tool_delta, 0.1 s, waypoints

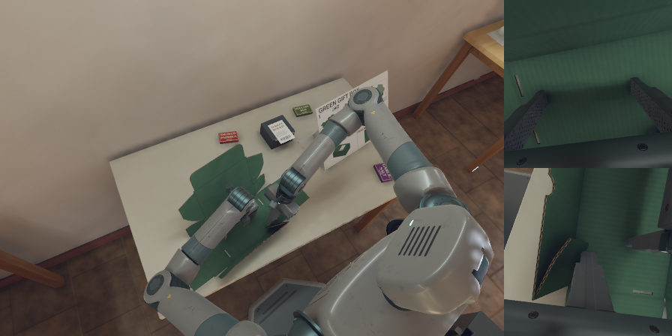R 116 1116 434, -22 96 -19, -64 0 77, 0. L -8 1134 421, -3 100 4, 79 0 61, 122. Base. Camera 1149, 4 85 52, 100 -4 0

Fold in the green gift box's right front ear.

R469524486500500500500 L495500510500499500500 B500500500
